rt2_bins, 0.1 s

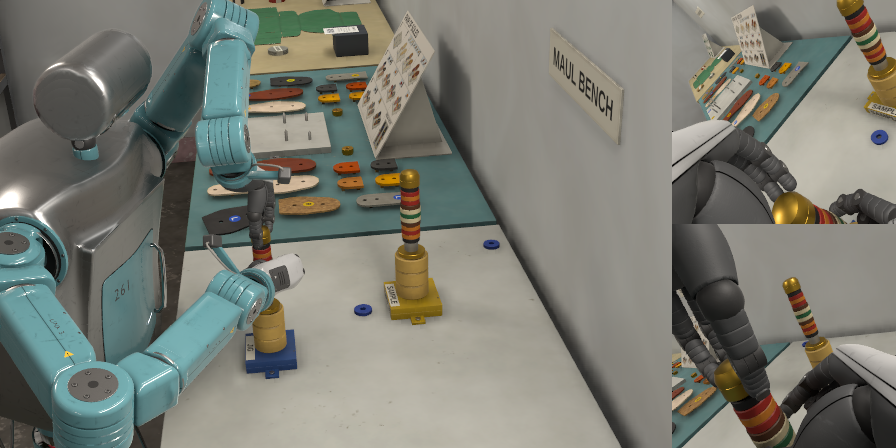R 381 35 168, -54 74 -41, 81 59 0, 15, tips 16 26 124, 16 67 125, 6 45 63. L 379 40 232, 0 1 -100, 9 -100 -1, 38, tips 15 -20 125, 21 -73 126, 4 -73 126. Base. Camera 844 -1277 902, -23 87 -43, 97 23 -5

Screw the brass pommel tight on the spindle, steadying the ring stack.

0 128 128 128 128 128 128 255 128 128 128 128 128 128 128 128 128 128 128 128 128 128 139 154 128 128 128 128 128 128 128 128 128 128 128 128
